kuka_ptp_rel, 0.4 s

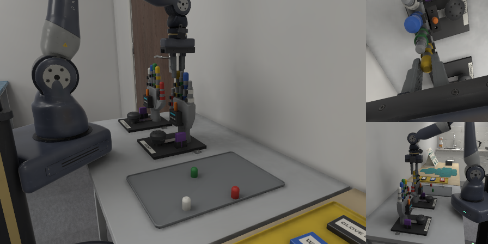R joints 33 19 93 0 68 92, 389 -211 243, 0 0 -100, -82 57 0, 18. Torso joints 472. Base. Camera -424 -663 362, 84 45 -30, 47 -88 0

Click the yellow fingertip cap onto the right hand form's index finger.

PTP_REL {A1 0.04, A2 1.16, A3 1.21, A4 0.00, A5 -2.35, A6 -0.04}
GRIP(8.6)
